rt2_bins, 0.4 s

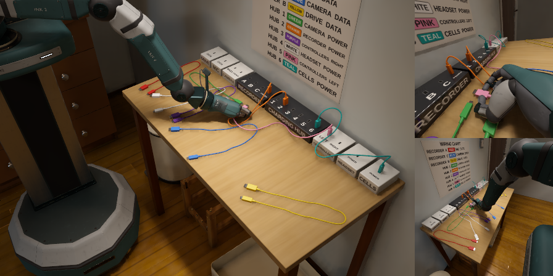R 431 629 0, -14 77 -62, 98 18 0, 5, tips 18 33 106, 19 60 108, 6 45 63. Base. Camera 1311 -32 897, -63 37 -68, 54 84 -5

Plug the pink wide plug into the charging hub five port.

0 120 123 148 128 128 128 255 127 124 130 127 131 131 128 128 128 128 128 128
